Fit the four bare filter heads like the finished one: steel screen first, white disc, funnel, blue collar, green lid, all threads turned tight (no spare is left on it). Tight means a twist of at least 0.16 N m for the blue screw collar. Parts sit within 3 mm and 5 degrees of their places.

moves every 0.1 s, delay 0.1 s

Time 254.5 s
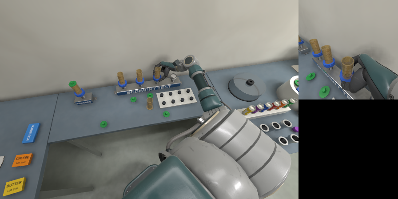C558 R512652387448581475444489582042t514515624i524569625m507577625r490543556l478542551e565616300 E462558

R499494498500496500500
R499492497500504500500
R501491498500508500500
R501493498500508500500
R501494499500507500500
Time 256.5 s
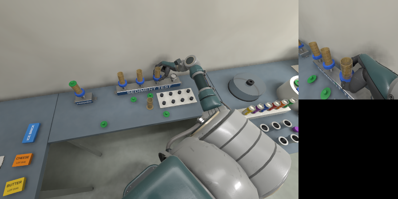C558 R512651388442578477452490587043t515515624i524569625m507576625r490543556l478542551e565617298 E462558

R499502497500503500500
R500501497500506500500
R500500497500512500500
R500500496500517500500
R501500496500519500500
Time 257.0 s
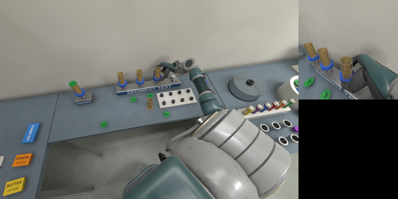C558 R512652388439578486466490593042t514515624i524569625m507577625r490543556l478542551e566620291 E462558

R501500496500518500500
R500500496500515500500
R500499497500512500500
R500499497500508500500
R500499497500504500500
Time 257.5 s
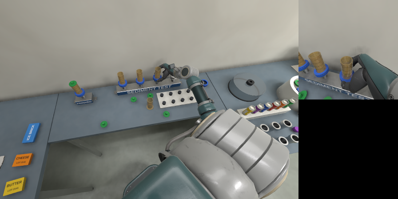C558 R512652388438578502490490599043t515515624i524569625m507577625r490543556l478542551e565624283 E462558

hold
R500499498
hold
hold
R500499499500493500500
R499499499500486499500
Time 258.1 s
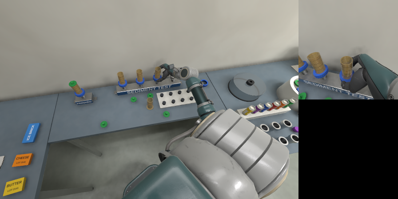C558 R512652388437578502490490599043t515516624i524569625m507577625r490543556l478542551e566624283 E462558

R499499500500482499500
R499499499500481500500m499485496
R498499499500481500500
R498499499500480500500
R498499499500480500500
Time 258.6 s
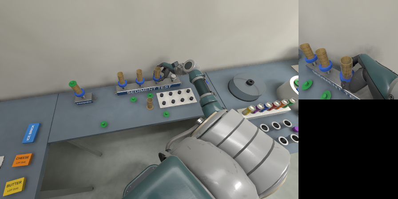C558 R512652388441578482459490591042t515516624i524569625m506577625r490543556l478542551e566617296 E462558

R498498499500481500500
R499496498501488500500
R499494498
R499492497500503500500
R500490497500508500500
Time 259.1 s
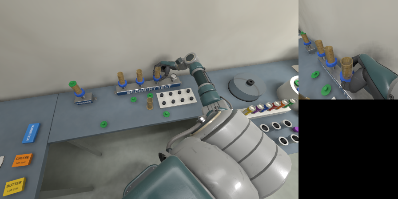C558 R512651387445578470441490580042t515515624i524569625m506576625r490543556l478542551e565614302 E462558

R501492498500509500500
R501494499500507500500
R500497499500504500500
hold
hold
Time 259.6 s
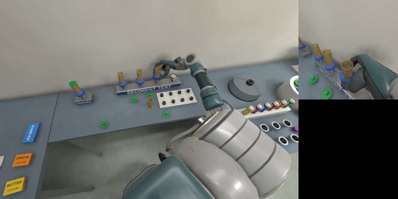C558 R512648388442578477451490587042t515515624i524569625m506576625r490543556l478542551e567616298 E462558

hold
hold
R500501499
R500503500501500501500
R500504500t499517498
R500504500
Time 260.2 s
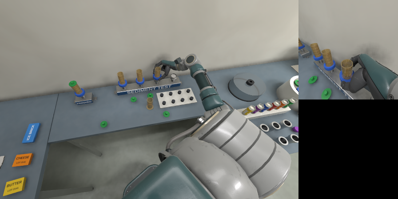C558 R512649388442578477451489587042t515515624i524568625m506576625r490543556l478542551e566616298 E462558

R500503499
R500502498
R500501498
R500501498
R500501498
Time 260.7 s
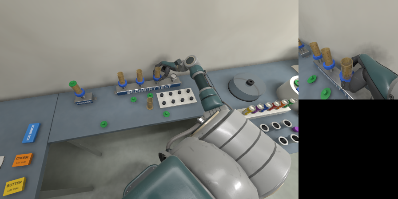C558 R512651388442578477451489586042t515515625i524568625m506576625r490543556l478542551e566616298 E462558

R500502498501501500500
R500502498501503500500
R500501497500506500500
R500500497500512499500
R500500496500517499500
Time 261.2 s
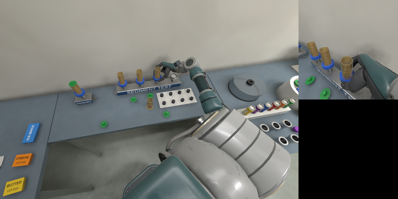C558 R512652388440578483460489591042t515515625i524568625m506576625r490543556l478542551e567618294 E462558

R501500496500519500500
R501500496500519501500e504508478
R500500496500516500500
R500500497500511500500
R500499497500507500500t499516497m501487496
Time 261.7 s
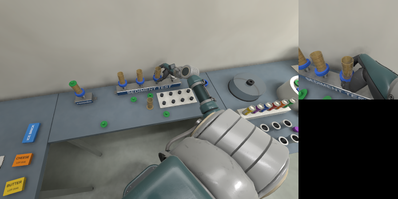C558 R512652388438578501487489599042t515516625i524569625m506577625r490543556l478542551e568622284 E462558

R500499497500504500500m501486496
hold
hold
hold
R500499499500493500500
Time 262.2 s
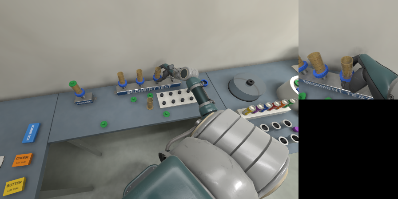C558 R512652388438578503491489599042t514516624i524569625m507577625r490543556l478542551e568623282 E462558

R499499499500486500500
R499499500501482500500
R499499500501481500500
R498499499500480500500
R498499499500480500500
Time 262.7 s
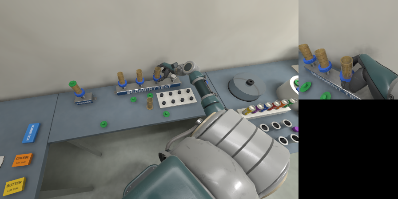C558 R512652388440578485462489592042t514516624i524569625m507577625r490543556l478542551e569617293 E462558

R498498499501481500500
R498498499501482500500
R498496498500488500500
R499494498500496500500t502516497m499484495
R499492497500503500500
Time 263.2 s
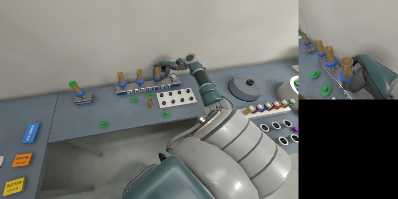C558 R512651387445578471441489580042t513515624i524569625m507577625r490543556l478542551e566613302 E462558

R500491498500508500500
R501492498500509500500
R501494499501507500500
R500497499500504500500
R500498499500502500500
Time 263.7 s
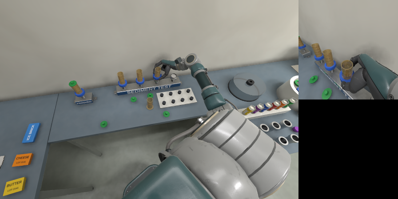C558 R512648388442578477451489586042t514515624i524568625m506576624r490543556l478542551e569614298 E462558

hold
hold
hold
R500501499500500501500
R500503500499500501500
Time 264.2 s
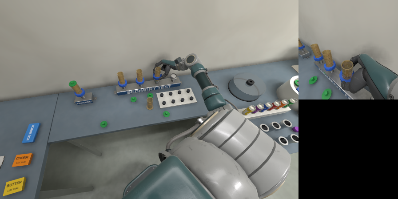C558 R512648388442578478451489587042t514515624i524568625m506576624r490543556l478542551e569615298 E462558

R500505501499500501500
R500505501499500501500
R500504499
R500502499
R500501498
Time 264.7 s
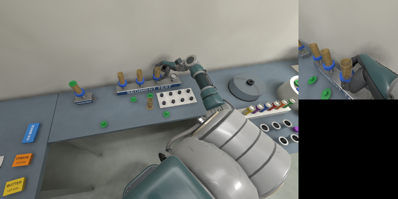C558 R512650388441577476452489587042t515515624i524568625m506576624r490543556l478542551e568615299 E462558

R500500498
R500501498
R500502498
R500502498500503500500
R501501498500507500500
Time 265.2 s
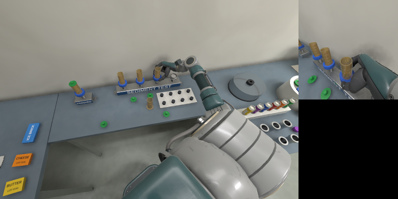C558 R512652388440577477453489588042t515515624i524568625m506576624r490543556l478542551e568616298 E462558

R501500497500512500500
R501499496500516500500
R501499496500519500500
R501499496500519500500m500487497
R500499496500515500500
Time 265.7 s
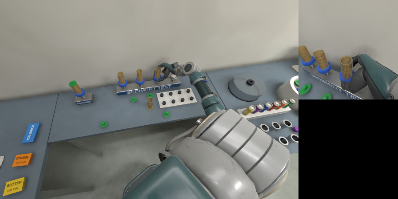C558 R512652388436577495479489597042t515515624i524569625m506576625r490543556l478542551e570619287 E462558

R500499497500511500500m500485496
R500499498500507500500
R500499498500504500500
R500499498500502500500
hold
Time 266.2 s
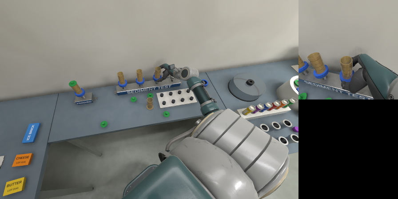C558 R512652388436577503491489599042t514515624i524569625m507577625r490543556l478542551e569621283 E462558

hold
R500499499500493500500
R500499500500486500500
R499499500500482500500
R499498499500481500500
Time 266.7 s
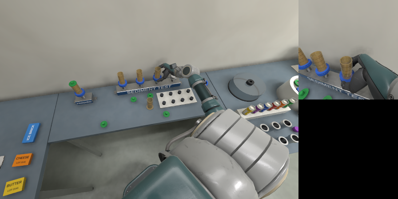C558 R512652388437577492476489596042t515515624i524569625m507577625r490543556l478542551e571618289 E462558

R498498499500481500500
R498498499500481500500
R498498499501480500500
R498497499501481500500
R499495498500488500500
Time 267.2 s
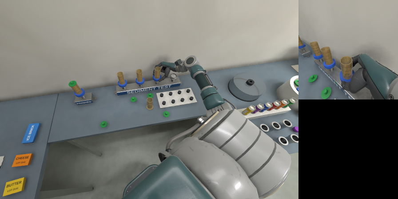C558 R512651388443577472444489582042t514515624i524569625m507577625r490543556l478542551e567613302 E462558

R499494498500497500500
R500492498500504500500
R501491498500508500500
R501493498500508500500
R500495499500507500500
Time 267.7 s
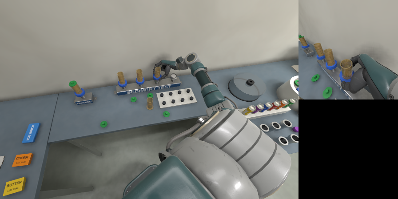C558 R512648387442577474448489585042t515515624i524569625m507576625r490543556l478542551e569613300 E462558

R500497499500505500500
hold
hold
hold
hold
R499501499
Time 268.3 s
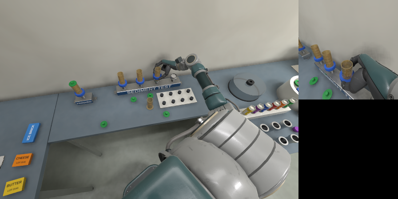C558 R512648388440577476452489587042t515515624i524569625m507576625r490543556l478542551e570614298 E462558

R499503500501500500500
R500505500
R500506499
R500504499
R500502499
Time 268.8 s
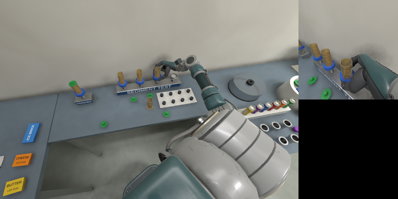C558 R512650388440577477452489587042t515515624i524569625m507576625r490543556l478542551e569614299 E462558

R500501498
hold
R500501498
R500502498
R500502498500503500500
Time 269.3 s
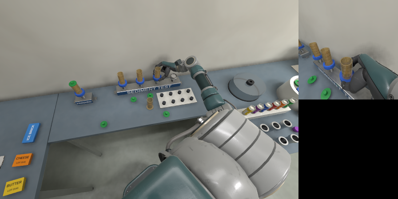C558 R512651388440577477452489587042t515515624i524569625m507576625r490543556l478542551e568615298 E462558

R500501497500506500500e505501493
R500500497500512500500
R500500496500517500500t502516498m499486496
R501500496500519500500
R500500496500518500500
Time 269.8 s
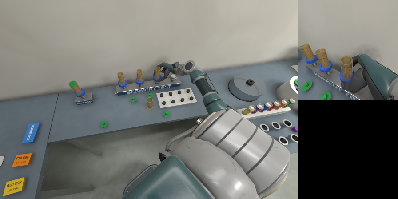C558 R512652388437577491473489596042t515515624i524569625m506577625r490543556l478542551e572617290 E462558

R500500496500515500500
R500500497500512500500
R500499497500508500500
R500499498500504500500
Rt500516498
